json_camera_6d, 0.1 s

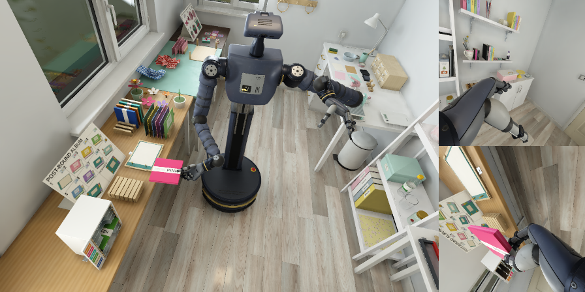R -220 143 1327, -87 6 -48, -35 61 71, 10, tips 16 33 125, 23 59 125, 7 58 125, -10 43 56, -22 42 51. L 487 -76 1028, -32 94 -11, -88 -25 41, 96, tips 15 12 123, 21 -106 124, 4 -106 125, -13 -107 122, -28 -104 102. Base. Camera 1263, 8 -67 -74
{"right": {"position": [-0.220, 0.143, 1.327], "rotation": [-0.333, -0.794, 0.509, -0.355, 0.606, 0.712], "gripper": 0.010, "thumb": [0.016, 0.033, 0.125], "index": [0.023, 0.059, 0.125], "middle": [0.007, 0.058, 0.125], "ring": [-0.010, 0.043, 0.056], "little": [-0.022, 0.042, 0.051]}, "left": {"position": [0.487, -0.076, 1.028], "rotation": [-0.360, -0.229, -0.905, -0.876, -0.251, 0.412], "gripper": 0.096, "thumb": [0.015, 0.012, 0.123], "index": [0.021, -0.106, 0.124], "middle": [0.004, -0.106, 0.125], "ring": [-0.013, -0.107, 0.122], "little": [-0.028, -0.104, 0.102]}, "base": [0.000, 0.000, 0.000]}

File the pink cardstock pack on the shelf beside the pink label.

{"right": {"position": [-0.220, 0.143, 1.327], "rotation": [-0.333, -0.795, 0.508, -0.358, 0.605, 0.712], "gripper": 0.000, "thumb": [0.016, 0.052, 0.118], "index": [0.021, 0.048, 0.121], "middle": [0.006, 0.051, 0.122], "ring": [-0.010, 0.043, 0.056], "little": [-0.021, 0.042, 0.051]}, "left": {"position": [0.487, -0.076, 1.028], "rotation": [-0.359, -0.229, -0.905, -0.876, -0.251, 0.412], "gripper": 0.096, "thumb": [0.015, 0.012, 0.123], "index": [0.021, -0.106, 0.124], "middle": [0.004, -0.106, 0.125], "ring": [-0.013, -0.107, 0.122], "little": [-0.028, -0.104, 0.102]}, "base": [0.001, 0.000, 0.000]}
